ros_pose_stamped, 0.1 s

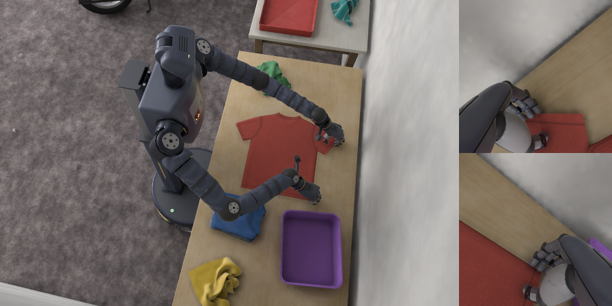R 647 -140 799, 0 1 -100, 100 -2 0, 30, tips 15 25 125, 21 70 126, 4 69 125, -12 70 122, -28 72 109. L 727 153 796, 0 0 -100, -100 2 0, 30, tips 15 -24 124, 21 -69 125, 4 -69 125, -12 -70 122, -28 -72 109. Base. Camera 453 -776 2382, -12 44 -89, 98 21 -2
right_pose: {position: {x: 0.6467, y: -0.1402, z: 0.7988}, orientation: {x: -0.713, y: -0.701, z: -0.003, w: 0.000}}
right_gripper: {position: 0.0298}
right_thumb: {thumb_x: 0.0152, thumb_y: 0.0248, thumb_z: 0.1246}
right_index: {index_x: 0.0209, index_y: 0.0697, index_z: 0.1256}
right_middle: {middle_x: 0.0041, middle_y: 0.0694, middle_z: 0.1252}
right_ring: {ring_x: -0.0124, ring_y: 0.0700, ring_z: 0.1217}
right_little: {little_x: -0.0278, little_y: 0.0719, little_z: 0.1094}
left_pose: {position: {x: 0.7271, y: 0.1529, z: 0.7957}, orientation: {x: -0.701, y: 0.713, z: -0.001, w: 0.000}}
left_gripper: {position: 0.0297}
left_thumb: {thumb_x: 0.0152, thumb_y: -0.0244, thumb_z: 0.1240}
left_index: {index_x: 0.0209, index_y: -0.0690, index_z: 0.1255}
left_middle: {middle_x: 0.0041, middle_y: -0.0692, middle_z: 0.1247}
left_ring: {ring_x: -0.0124, ring_y: -0.0699, ring_z: 0.1217}
left_little: {little_x: -0.0278, little_y: -0.0722, little_z: 0.1094}
base: {forward: 0.0000, left: 0.0000, turn_left: 0.000}

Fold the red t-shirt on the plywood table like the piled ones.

right_pose: {position: {x: 0.6468, y: -0.1402, z: 0.7969}, orientation: {x: -0.713, y: -0.701, z: -0.003, w: 0.001}}
right_gripper: {position: 0.0300}
right_thumb: {thumb_x: 0.0154, thumb_y: 0.0240, thumb_z: 0.1250}
right_index: {index_x: 0.0210, index_y: 0.0690, index_z: 0.1248}
right_middle: {middle_x: 0.0041, middle_y: 0.0689, middle_z: 0.1257}
right_ring: {ring_x: -0.0124, ring_y: 0.0699, ring_z: 0.1218}
right_little: {little_x: -0.0276, little_y: 0.0722, little_z: 0.1093}
left_pose: {position: {x: 0.7262, y: 0.1533, z: 0.7911}, orientation: {x: -0.701, y: 0.713, z: 0.000, w: 0.000}}
left_gripper: {position: 0.0301}
left_thumb: {thumb_x: 0.0154, thumb_y: -0.0242, thumb_z: 0.1241}
left_index: {index_x: 0.0209, index_y: -0.0695, index_z: 0.1248}
left_middle: {middle_x: 0.0041, middle_y: -0.0696, middle_z: 0.1250}
left_little: {little_x: -0.0277, little_y: -0.0721, little_z: 0.1094}
base: {forward: 0.0000, left: 0.0000, turn_left: -0.001}
